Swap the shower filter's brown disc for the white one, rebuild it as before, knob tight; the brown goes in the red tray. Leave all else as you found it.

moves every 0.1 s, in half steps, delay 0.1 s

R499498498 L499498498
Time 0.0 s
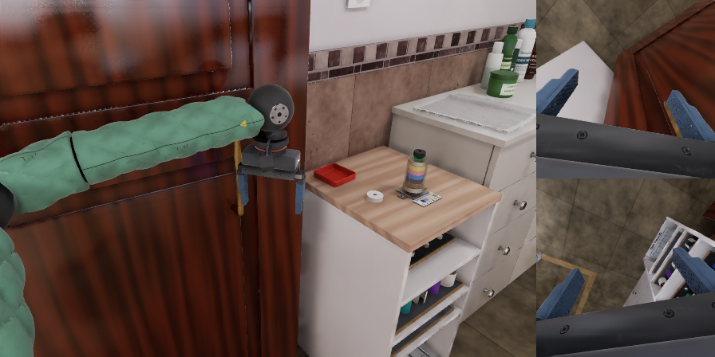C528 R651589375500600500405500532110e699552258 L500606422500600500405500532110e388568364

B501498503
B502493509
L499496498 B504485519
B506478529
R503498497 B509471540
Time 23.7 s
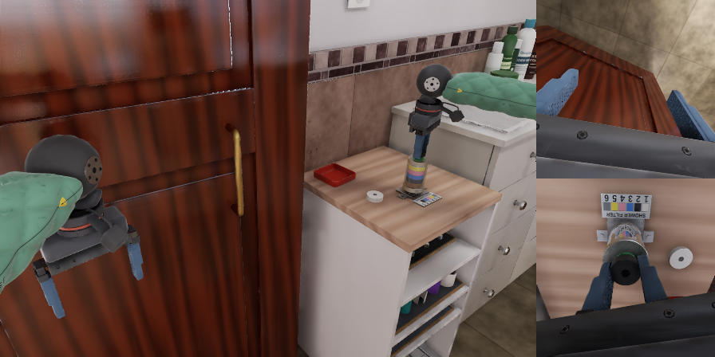C528 R610614504500600500434500425032e716575436 L433606360500600500424500435110e425568235

hold
hold
R499494496500506500500
R499494496500532500500
R499496496500562500500
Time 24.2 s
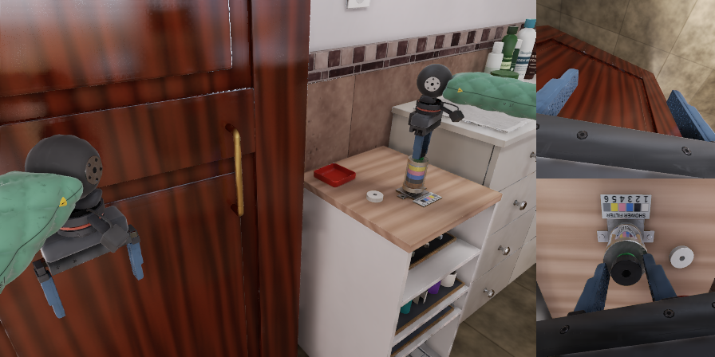C528 R610614504500600500431500427043e716575436 L433606360500600500424500435110e425568235

R501496497500590500500
R501496497500606500500e489492504
R499496498500612500500
R499496496500616500500
R499496496499616498500e489492504
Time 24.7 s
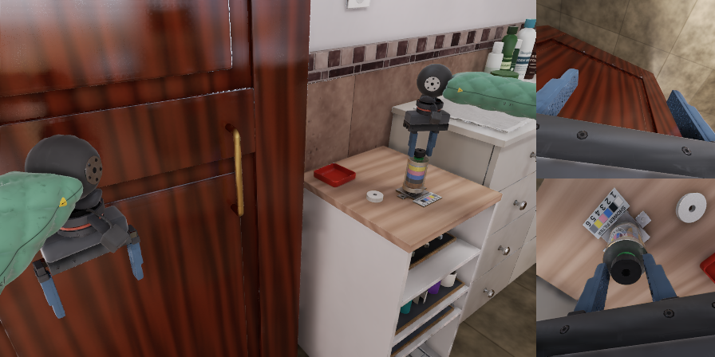C528 R610614504500600500401500513043e716574436 L433606360500600500424500435110e425568235

R501496497499618498500
R499496498500616500500
R501496497500612500500e491494504
R500496496500616500500
R499494496500614500500
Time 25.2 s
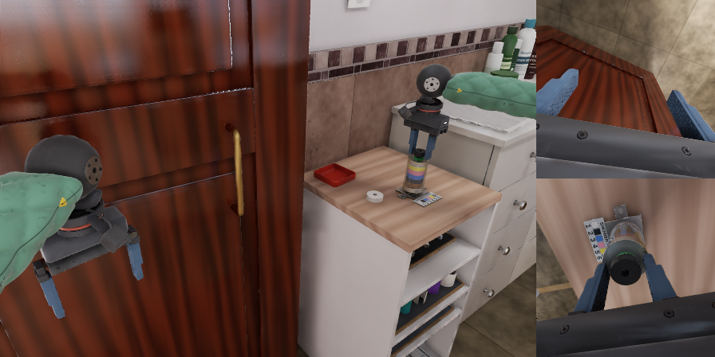C528 R610614504500600500451500587043e716573436 L433606360500600500424500435110e425568235

R499498496500614500500e487490505
R499496498500612500500
R501494497502614499500
R501496497500614500500e489492504
R501496497500616500500
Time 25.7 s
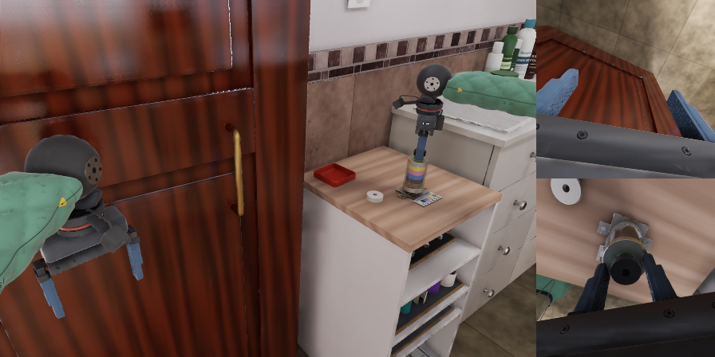C528 R610615504500600500557500582043e716572435 L433606360500600500424500435110e425568235

R499496498499614498500
R501496497499614498500e485490506
R499496496500614500500
R500494496500616500500
R501496497500614500500e487490505
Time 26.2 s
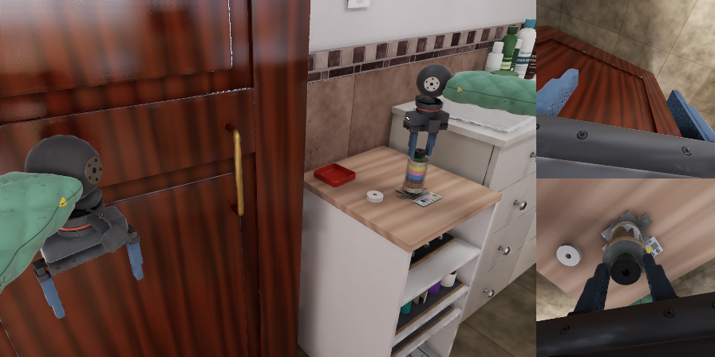C528 R610614504500600500600500496043e716571435 L433606360500600500424500435110e425568235

R501496497500616500500
R499496498500616500500
R499498496499616498500e485490506
R499496498499616498500
R501494497500614500500e485488506
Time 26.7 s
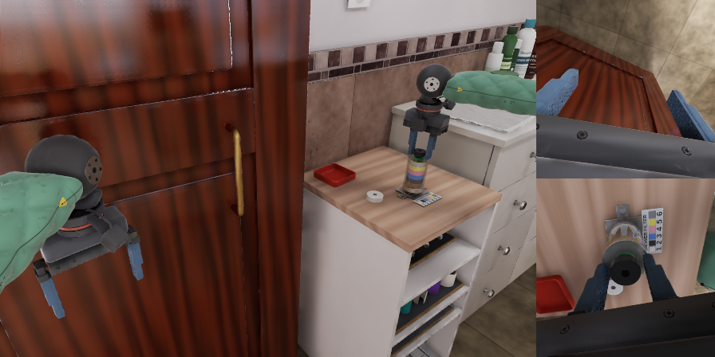C528 R610614504500600500549500413043e716569435 L433606360500600500424500435110e425568235

R501496497500612500500
R500496496500600500500
R499498496500584500500e485488506
R499496498500550500500
hold
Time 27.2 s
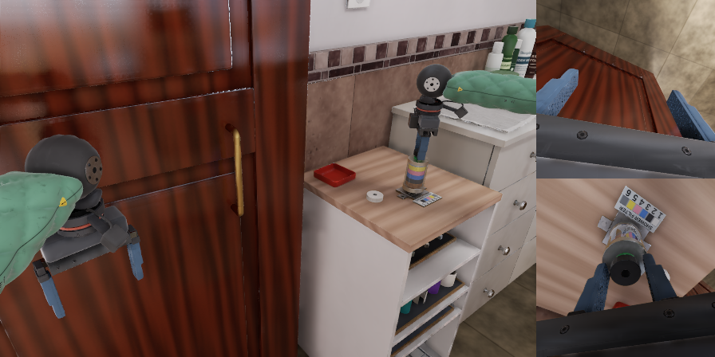C528 R610615504500600500473500404043e716568434 L433606360500600500424500435110e425568235

hold
hold
R500496496500500500486
hold
hold
hold
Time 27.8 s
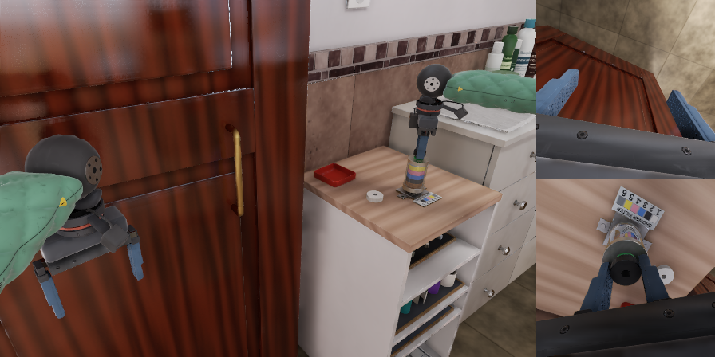C528 R610615504500600500472500404033e716568434 L433606360500600500424500435110e425568235

hold
R501496497502500499494
R501494497502482499500
R501494497500452500500
R499494496502422499500
R499494496502400499500e486500508
R499494496500388500500
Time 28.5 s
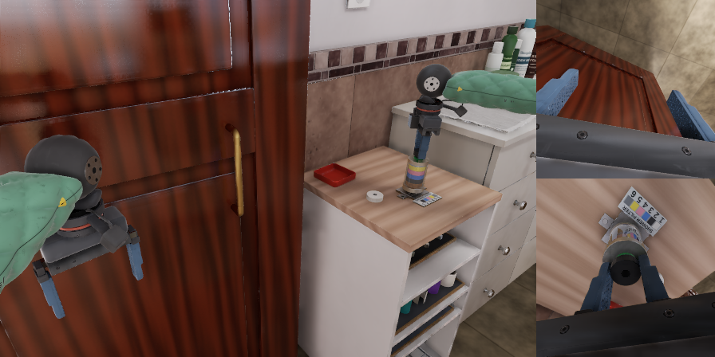C528 R610615504500600500510500400032e716569435 L433606360500600500424500435110e425568235

R500494496500384500500e486500508
R500494496501384502500
R500494496501386502500e490500506
R500494496501386502500
R500494496501384502500
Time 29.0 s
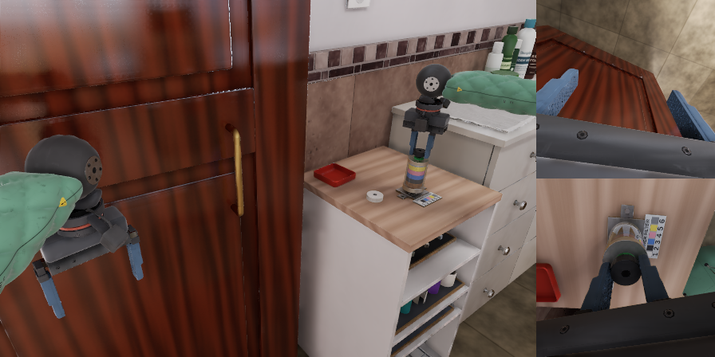C528 R610614504501600500589499455032e716570435 L433606360500600500424500435110e425568235

R500494496501384502500e488502507
R500494496501384502500
R500494496501384502500
R500494496501384502500e488498507
R500494496498384501500
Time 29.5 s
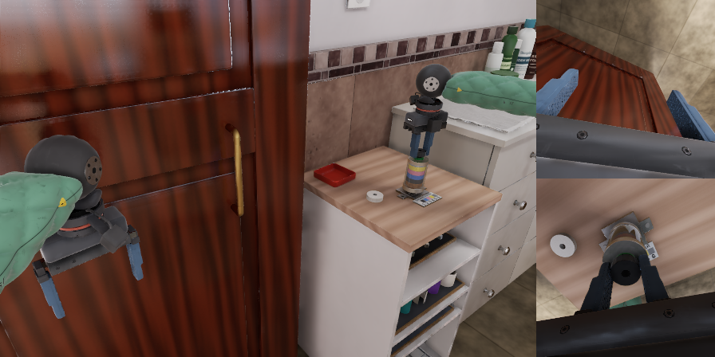C528 R610614504501600500590499544032e716572435 L433606360500600500424500435110e425568235

R500494496498386501500
R500494496498386501500
R500494496498386501500e488500507
R500494496498384501500
R501494497498384501500
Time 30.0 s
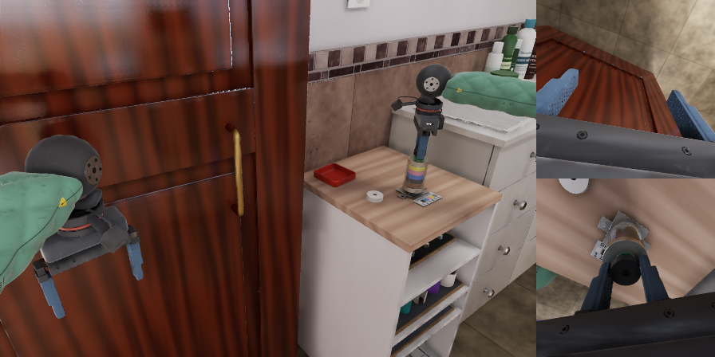C528 R610614504500600501501499600032e716573436 L433606360500600500424500435110e425568235

R501494497498382501500e488500507
R501494497498384501500
R501494497500386500500
R501494497500384500500e486500508
R501494497500384500500
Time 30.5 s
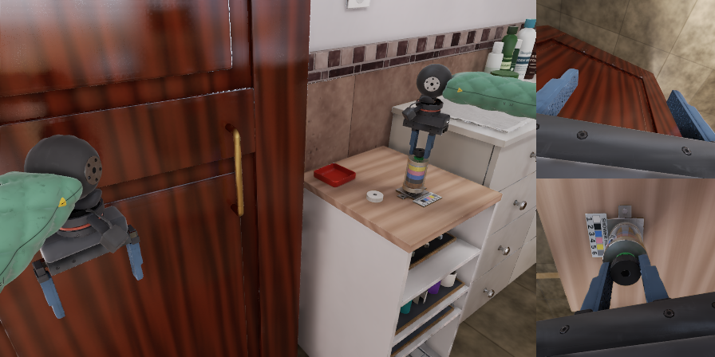C528 R610614504500600500421500562032e716574436 L433606360500600500424500435110e425568235

R501494497500386500500
R501494497500384500500e486498508
R501494497500384500500
R501494497500392500500
R501494497500404500500e486498508
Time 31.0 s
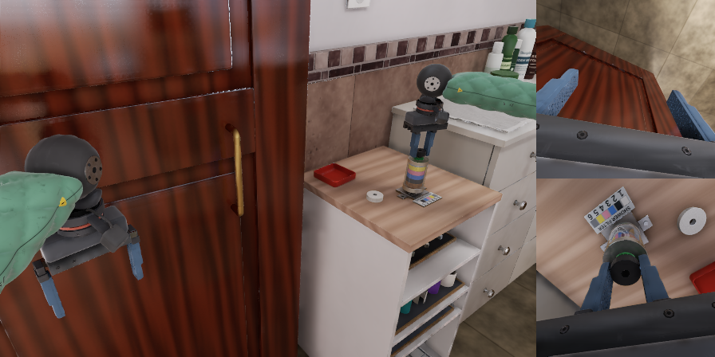C528 R610614504500600500410500456032e716575436 L433606360500600500424500435110e425568235

R501494497500434500500
R501494497500468500500
hold
hold
R501494497500500500510
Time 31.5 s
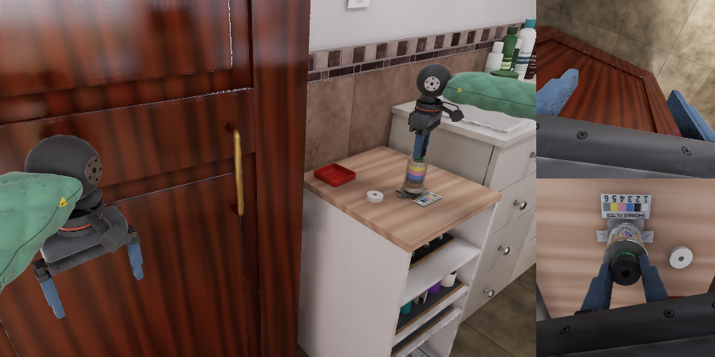C528 R610614504500600500434500425032e716575436 L433606360500600500424500435110e425568235

hold
hold
hold
R499496496500506500500
R499498496500532500500
R499498496500562500500
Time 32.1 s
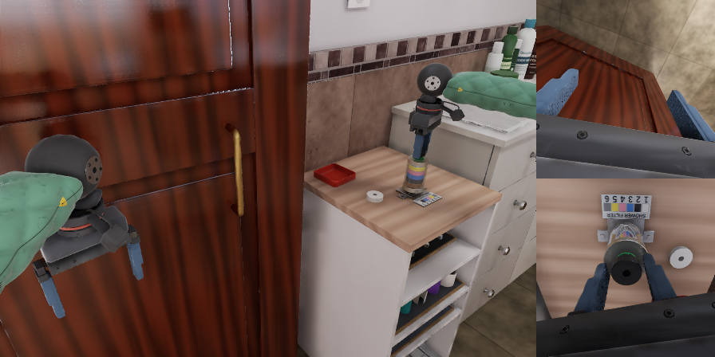C528 R610614504500600500432500427042e716575436 L433606360500600500424500435110e425568235

R501496497500590500500e489492504
R501496497500608500500
R499494498500612500500
R499496496499616498500e487490505
R499496498499616498500
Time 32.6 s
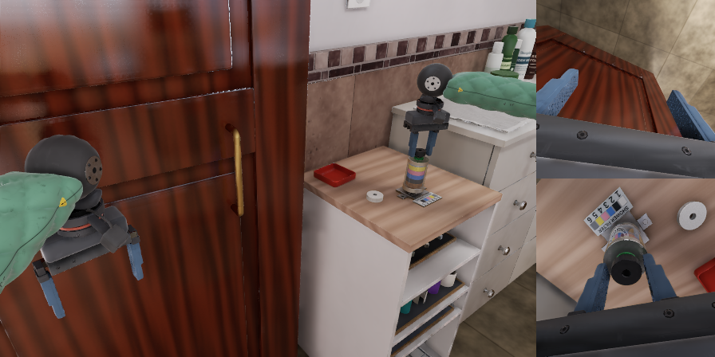C528 R610614504500600500400500503042e716574436 L433606360500600500424500435110e425568235

R499496498500616500500
R501496497500614500500e489492504
R500496496500616500500
R499494496502616499500
R499498496500616500500e489492504
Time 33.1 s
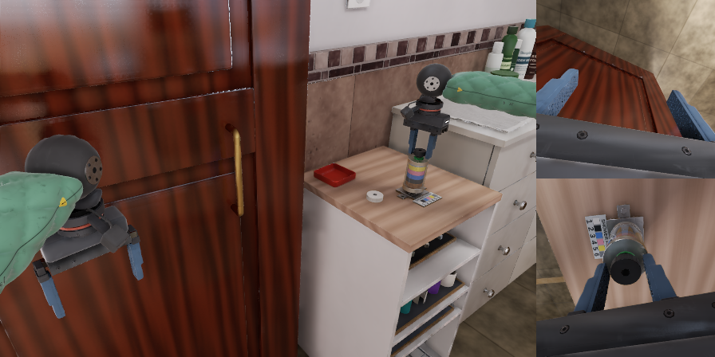C528 R610614504500600500441500581042e716573436 L433606360500600500424500435110e425568235

R501496497500614500500
R501494497500614500500
R501496497500614500500e487490505
R499496498500614500500
R499494498500614500500
